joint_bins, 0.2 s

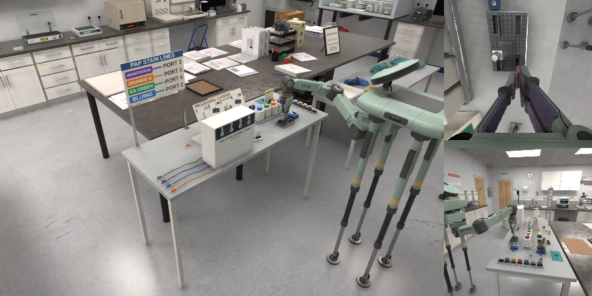R joints 27 107 -75 89 108 -104 -27, 711 177 988, -1 0 -100, -100 -6 1, 5. Torso joints 600. Base. Camera -599 1728 2023, 66 -50 -55, -61 -79 -1

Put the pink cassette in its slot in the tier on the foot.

132 124 127 133 125 130 128 0 128 128 128 128
